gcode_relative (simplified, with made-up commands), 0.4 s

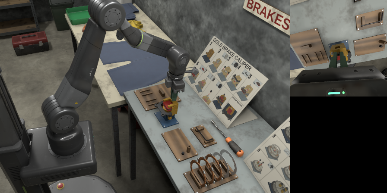R 566 91 134, 0 0 -100, 4 -100 0, 9. Base. Camera 196 -799 970, 19 73 -66, 97 -23 2

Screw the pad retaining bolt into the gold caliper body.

G91 G1 X-0.4 Y0.9 Z-2.1 A0.0 B0.0 C0.0 S0.0
